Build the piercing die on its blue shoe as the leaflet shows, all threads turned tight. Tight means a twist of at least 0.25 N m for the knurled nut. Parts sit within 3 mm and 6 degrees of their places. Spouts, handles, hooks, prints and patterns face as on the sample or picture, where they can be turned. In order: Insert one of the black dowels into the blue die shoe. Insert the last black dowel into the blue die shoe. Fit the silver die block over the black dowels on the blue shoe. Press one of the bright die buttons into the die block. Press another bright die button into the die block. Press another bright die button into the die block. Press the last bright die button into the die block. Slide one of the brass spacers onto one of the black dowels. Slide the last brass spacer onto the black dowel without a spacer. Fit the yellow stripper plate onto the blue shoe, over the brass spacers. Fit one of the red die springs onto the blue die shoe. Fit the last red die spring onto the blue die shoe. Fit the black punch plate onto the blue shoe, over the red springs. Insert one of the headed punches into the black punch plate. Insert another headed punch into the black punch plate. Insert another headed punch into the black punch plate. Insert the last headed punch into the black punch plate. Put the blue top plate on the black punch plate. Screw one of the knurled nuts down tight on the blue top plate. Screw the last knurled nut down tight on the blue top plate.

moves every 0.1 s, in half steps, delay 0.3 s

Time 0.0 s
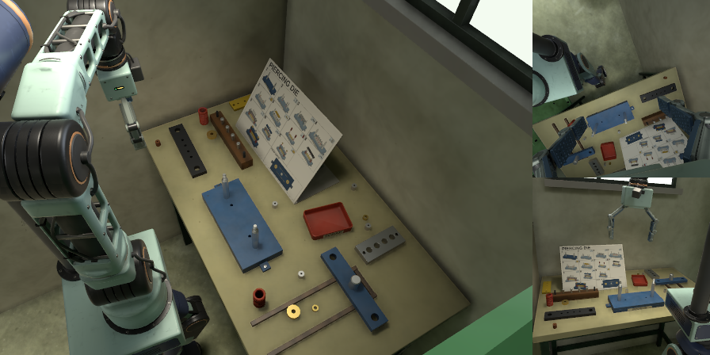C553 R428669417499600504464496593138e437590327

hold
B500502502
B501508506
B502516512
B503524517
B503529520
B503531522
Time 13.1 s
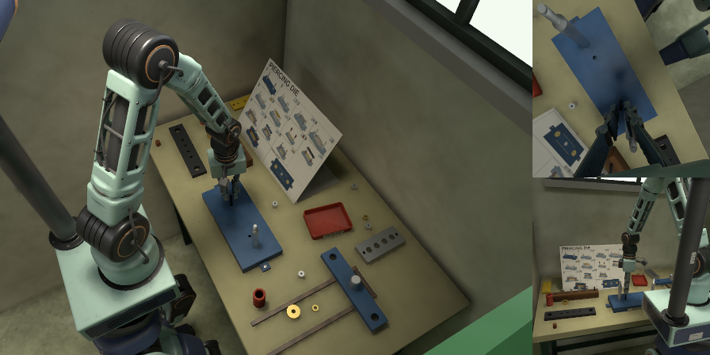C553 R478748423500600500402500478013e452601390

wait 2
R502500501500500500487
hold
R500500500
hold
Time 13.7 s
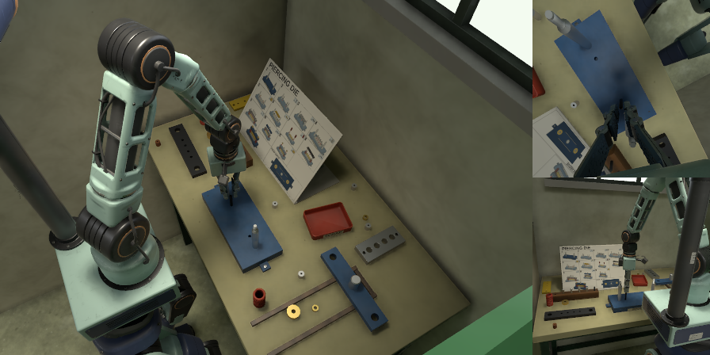C553 R478747423500600500402500478013e451600390

hold
hold
hold
hold
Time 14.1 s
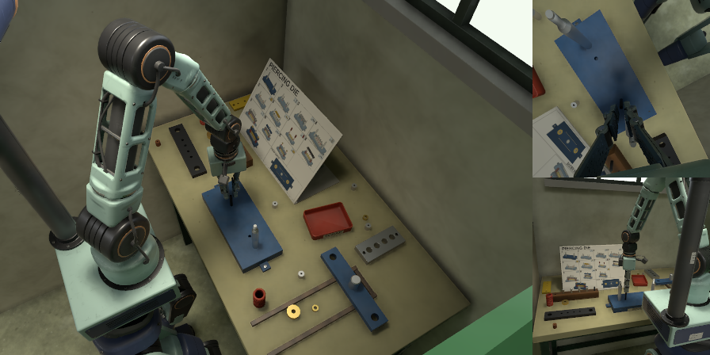C553 R478747424500600500402500478006e451600390

hold
R500508500
R498516499
R500522497
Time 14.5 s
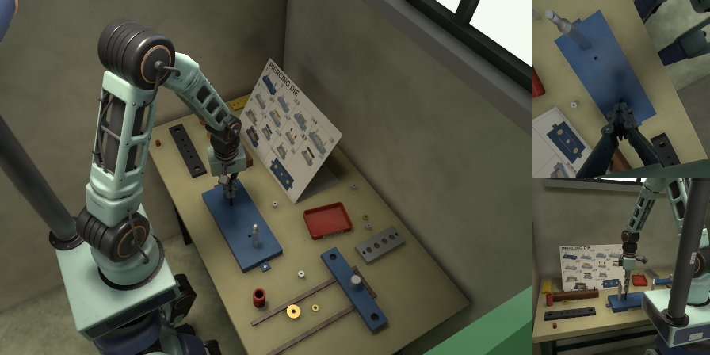C553 R478747424500600500402500478000e451600390

R496532495
R496538495
R495540497
R496538495
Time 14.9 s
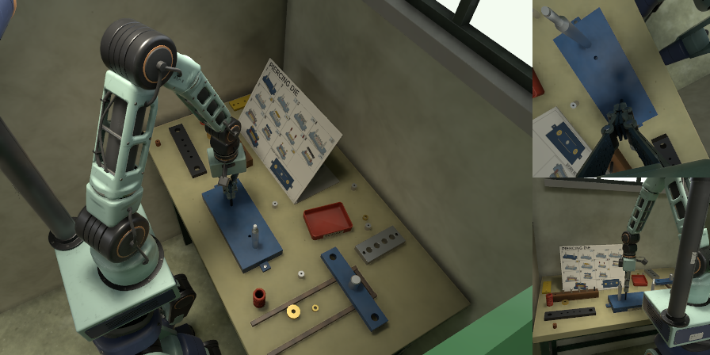C553 R479749423501600500402501478000e452601391

hold
R498526496
R497516498
R498510499
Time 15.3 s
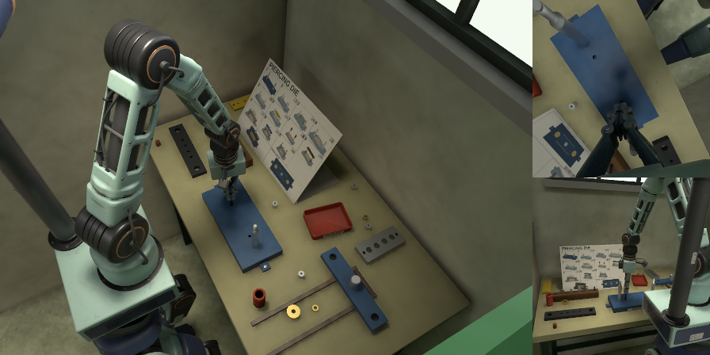C553 R479750423501600501402501479000e453602392

R498504499
hold
hold
R500490500
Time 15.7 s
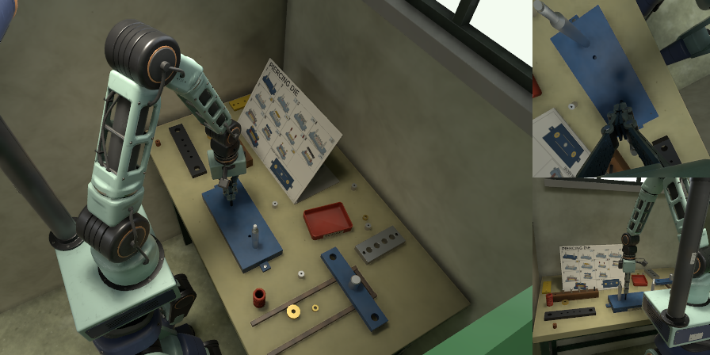C553 R479750424500600500402500478000e453602392

R500474500
R504452501
R508434503499500502520
R522420513
